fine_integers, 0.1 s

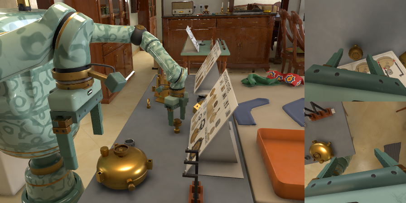R 391 -370 317, 1 0 -100, -1 -100 0, 110. L 506 256 64, 0 1 -100, 55 84 1, 70. Base. Camera 604 -757 571, -18 91 -38, 98 18 -4
39101,-36991,31655,-31411,125,-133,11000,50586,25553,6362,-8971,-30091,-118,7027,0,0,0

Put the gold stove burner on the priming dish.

39096,-37011,31647,-31409,128,-132,11000,50623,25552,5007,-8972,-30118,-119,7027,0,-4,-1
